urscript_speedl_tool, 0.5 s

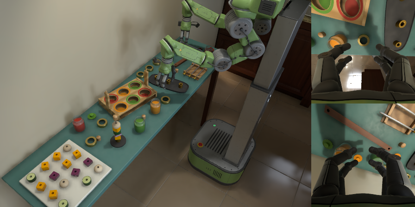R 228 984 1642, 1 100 1, -20 1 -98, 27, tips 18 -22 147, 18 22 147, -18 22 147, -18 -22 147. L 84 982 1169, 0 100 0, 58 0 82, 59, tips 18 38 146, 18 -38 147, -18 -38 147, -18 38 147. Base. Camera 1131, 2 70 71, 100 -3 0

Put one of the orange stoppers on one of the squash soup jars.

speedl(in_tool([-0.114, -0.027, 0.093, 0.00, 0.00, -1.64]), a=5) # right
rq_move(200) # right
set_thumb([0.000, 0.000, 0.000]) # right
set_index([0.000, 0.000, 0.000]) # right
set_middle([0.000, 0.000, 0.000]) # right
set_ring([0.000, 0.000, 0.000]) # right
speedl(in_tool([0.001, 0.000, 0.000, 0.00, 0.00, 0.00]), a=5) # left
rq_move(134) # left
set_thumb([0.000, 0.000, 0.000]) # left
set_index([0.000, 0.000, 0.000]) # left
set_middle([0.000, 0.000, 0.000]) # left
set_ring([0.000, 0.000, 0.000]) # left
set_base([0.000, 0.000, 0.000])
